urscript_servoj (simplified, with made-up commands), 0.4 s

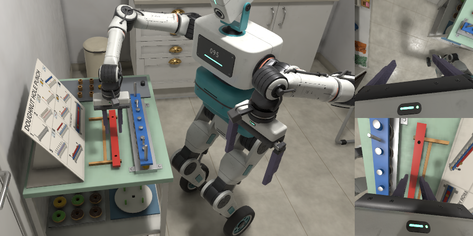R joints 105 21 -115 78 -72 74 -11, 532 -116 53, 0 0 -100, 89 -45 0, 40. L joints 148 59 -130 80 114 -108 14, 430 449 300, 0 0 -100, 0 -100 0, 128. Torso joints 298. Base. Camera 998 816 972, -50 -59 -64, -79 61 6
right: servoj([1.8254, 0.3604, -2.0076, 1.3677, -1.2577, 1.2915, -0.1945])
right: rq_move(175)
left: servoj([2.5907, 1.0378, -2.2670, 1.3906, 1.9890, -1.8765, 0.2436])
left: rq_move(0)
set_torso([0.298])
set_base([0.000, 0.000, 0.0000])

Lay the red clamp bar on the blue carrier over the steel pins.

right: servoj([1.8007, 0.3471, -2.0459, 1.3600, -1.2625, 1.2406, -0.1948])
left: servoj([2.5913, 1.0354, -2.2663, 1.3867, 1.9901, -1.8790, 0.2420])
set_torso([0.296])
set_base([0.000, 0.000, -0.0001])
